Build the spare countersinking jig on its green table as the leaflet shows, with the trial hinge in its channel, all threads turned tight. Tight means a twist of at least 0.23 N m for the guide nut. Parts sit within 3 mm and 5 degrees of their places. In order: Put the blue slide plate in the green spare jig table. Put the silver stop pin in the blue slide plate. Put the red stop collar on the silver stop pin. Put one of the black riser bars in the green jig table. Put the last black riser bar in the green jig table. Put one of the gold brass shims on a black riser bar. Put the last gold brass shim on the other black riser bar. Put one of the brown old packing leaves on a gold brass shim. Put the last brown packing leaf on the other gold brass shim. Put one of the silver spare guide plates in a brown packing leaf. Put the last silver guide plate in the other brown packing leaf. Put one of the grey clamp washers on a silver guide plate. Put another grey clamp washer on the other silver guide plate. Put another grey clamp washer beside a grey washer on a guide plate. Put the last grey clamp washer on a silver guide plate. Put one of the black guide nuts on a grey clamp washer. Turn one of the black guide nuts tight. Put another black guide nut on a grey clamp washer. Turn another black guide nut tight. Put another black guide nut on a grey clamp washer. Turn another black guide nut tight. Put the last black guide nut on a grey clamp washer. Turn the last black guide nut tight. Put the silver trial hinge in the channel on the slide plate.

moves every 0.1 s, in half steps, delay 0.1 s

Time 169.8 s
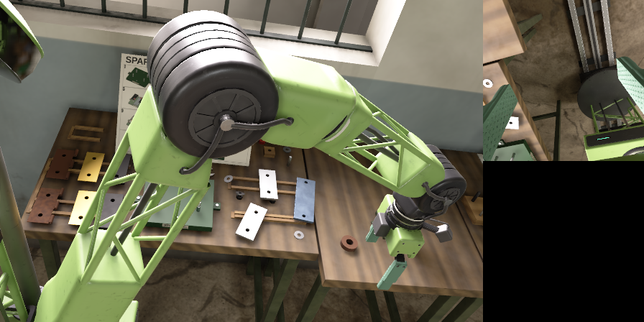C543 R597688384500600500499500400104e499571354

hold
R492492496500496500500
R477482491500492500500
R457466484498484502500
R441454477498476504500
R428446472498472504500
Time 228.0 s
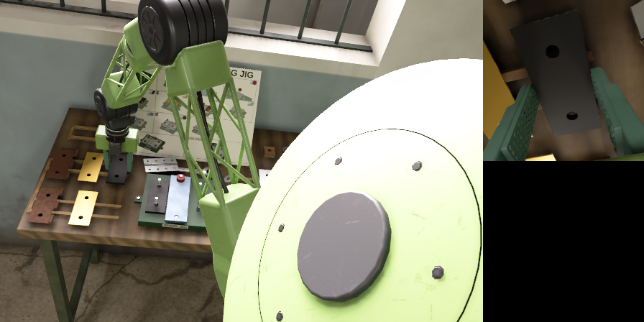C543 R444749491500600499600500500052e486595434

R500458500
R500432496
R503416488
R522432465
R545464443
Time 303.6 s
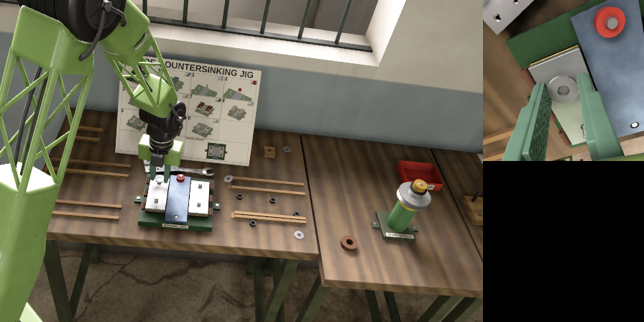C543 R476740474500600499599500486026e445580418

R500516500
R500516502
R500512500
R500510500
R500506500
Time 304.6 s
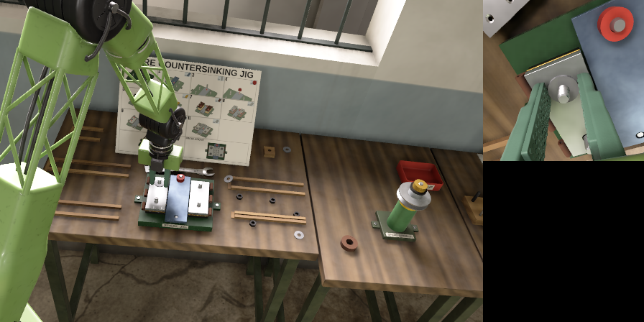C543 R476744474500600500599500486031e447582421

hold
R500502500
R502486500
R508468504500498500500
R525460509500484500500
R545466517500466500500
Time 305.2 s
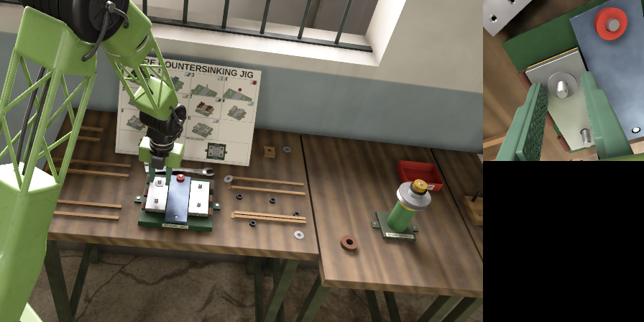C543 R476741474500600500599500487034e446581419

R559476523500446500500
R566484524500432500500
R570494526500426500500
R572500526500426500500
R572500526500426498500
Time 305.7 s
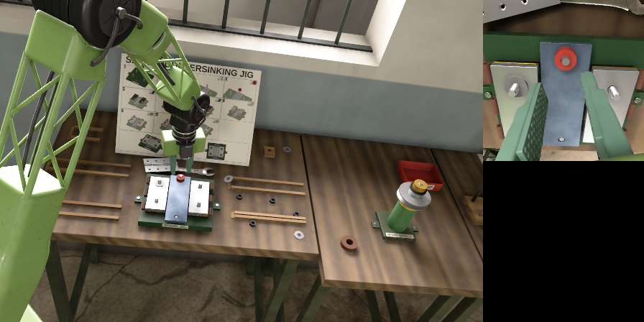C543 R491735480500600500593500536034e452582418

R574500528500424498500
R574500528500424500500
R574502528500424500500
R570500526502426500500
R566500526502426500500
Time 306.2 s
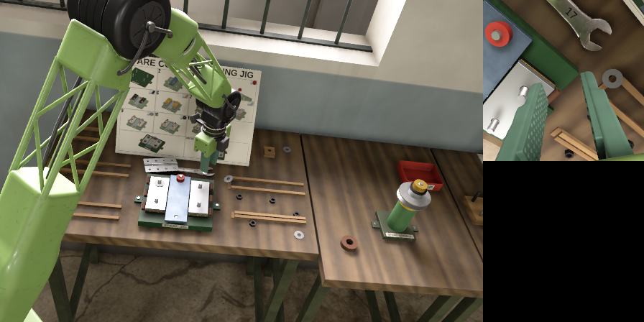C543 R511735487500600499548501588034e463588423

R561500522500424498500
R555502521500422498500
R545500517500430500500
R535500512502446500500
R521500509502466500500
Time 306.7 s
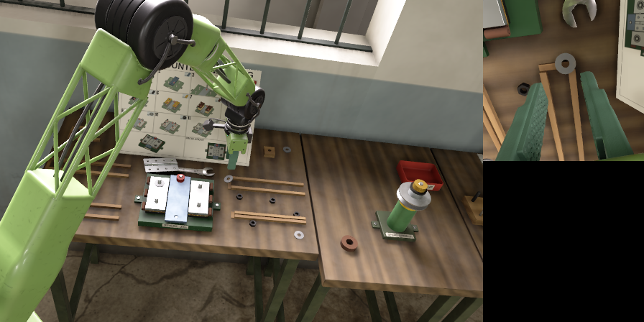C543 R526735494500600499481500598034e472594427

R508500502500484498500
hold
R500498500500500500500
hold
hold
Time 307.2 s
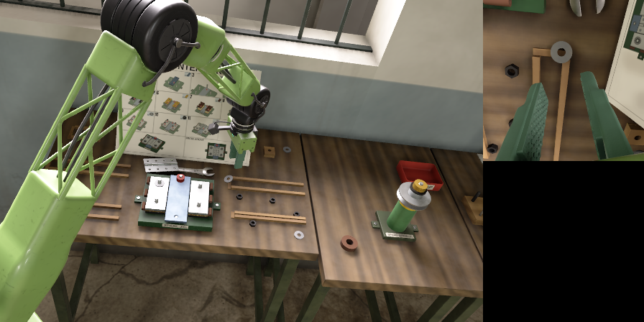C543 R529735494500600500466500594034e473595428

R498504500502506496503
R496508500502510492500
R494512498501516488500
R496516498503520484500
R496518498503524482500
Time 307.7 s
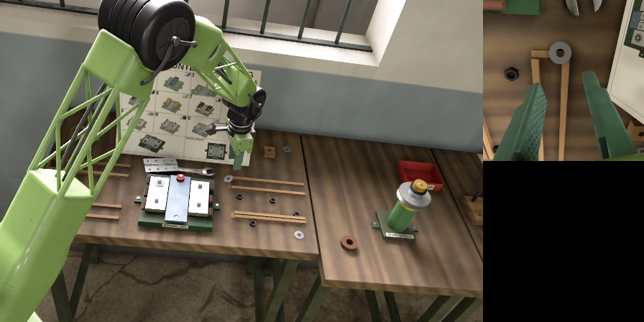C543 R528736494505600501472501596037e471595428

R494520496505526480500
R494520498505526478500
R492518496507526480500
R494520498509524481500
R494518498509524481500
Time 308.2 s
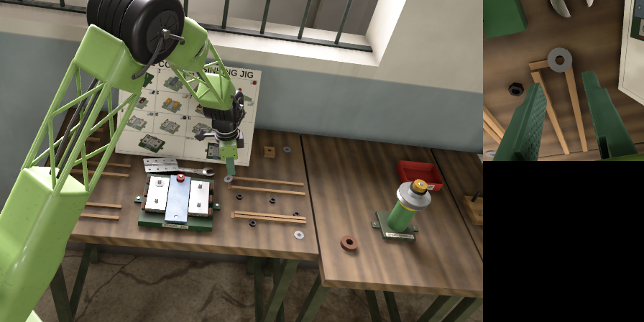C543 R527741494523597502496499600037e467594430

R496520498507522482500
R498524498507520482500
R502528500507516488500
R506530502506510492500
R510526499504506496500
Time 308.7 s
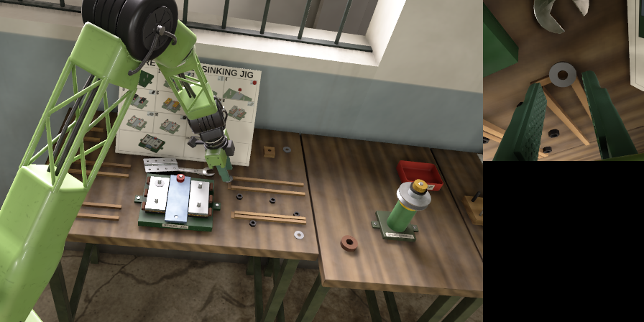C543 R526747493538592503513491599037e464595435

R508518500
R506510500
R504508500
R502506500
hold
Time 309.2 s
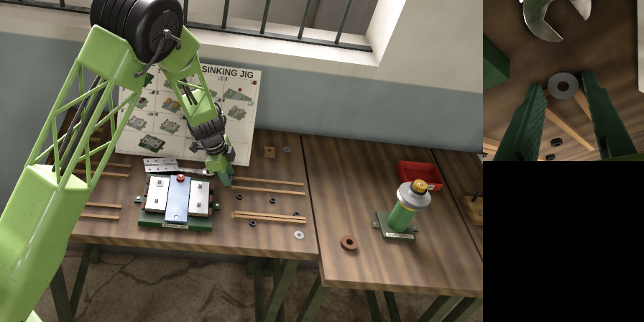C543 R528752493540592504516489598036e466598437

hold
R502506500500500500487
hold
R502504502
hold
R498496502
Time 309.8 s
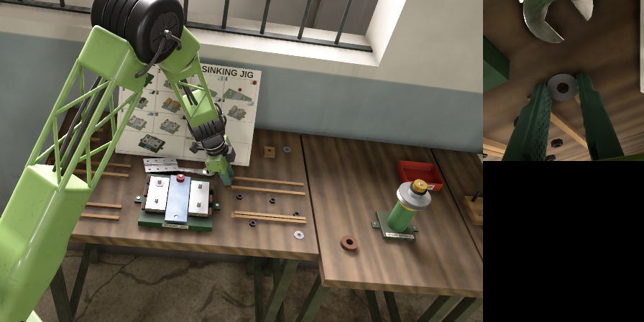C543 R528752493540592503516490598026e467598438

R494482500500500500496
R492462498
R494436498
R494420496500500502500
R485414487501500510500
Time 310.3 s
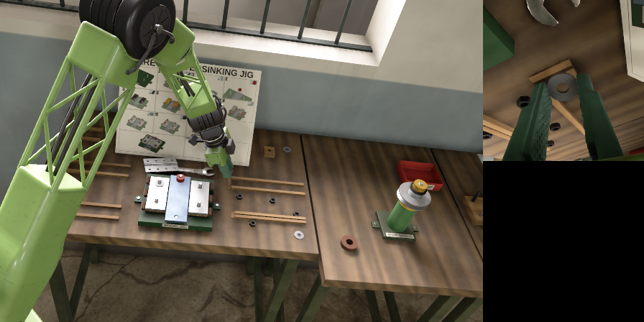C543 R527742493540592503516489598026e463594433

R468428470499500518500
R445460449498500528500
R428490436496500534500
R426504434496500538500
R435506444496500536500
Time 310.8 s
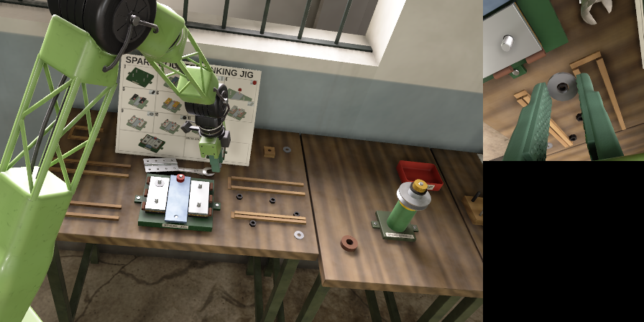C543 R514730482520598502517495598026e456583418

R454506461498500530500
R469504476497500522500
R485502489
hold
hold
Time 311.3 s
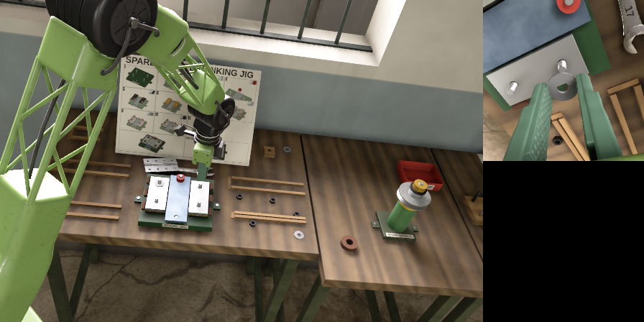C543 R505731474501600500518500598025e457582413

hold
R500516498
R500530498
R500540500
R500538500
R500530500
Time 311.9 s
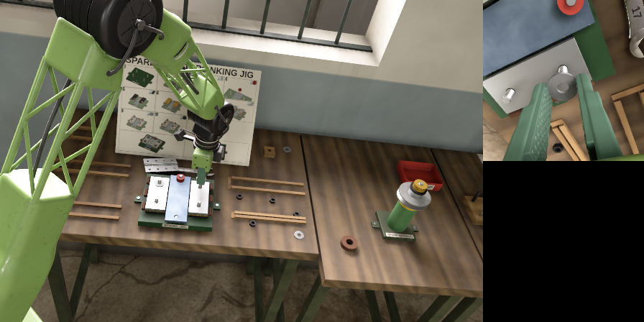C543 R505736474501600500518500598025e460584416

R500518500
R500514500
R500516500
R500516500
R500512500
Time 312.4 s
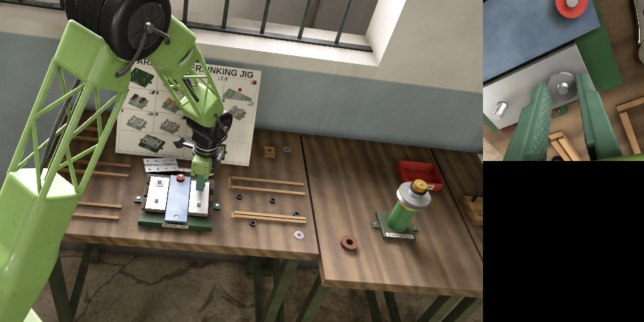C543 R505742474501600500518500598025e462586419

R500510500
R500508500
hold
hold
R500502500500500500510
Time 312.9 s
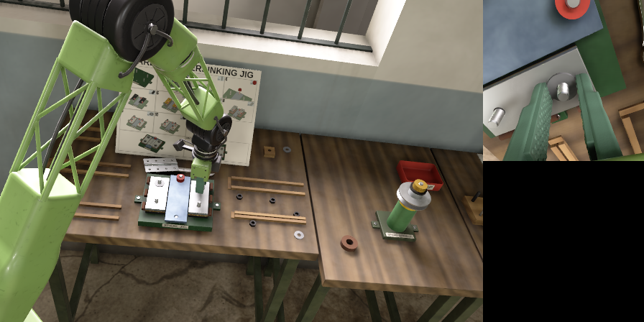C543 R505744474500600500518500598025e463587421

R500502500500500500509
hold
hold
R502496500
R502478498
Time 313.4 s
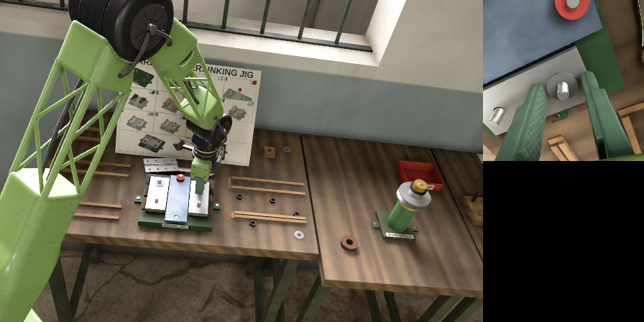C543 R505744474500600500518500598034e463587420

R520460493
R547452481
R572464472500498500500
R590482465500496500500
R600498462500496500500
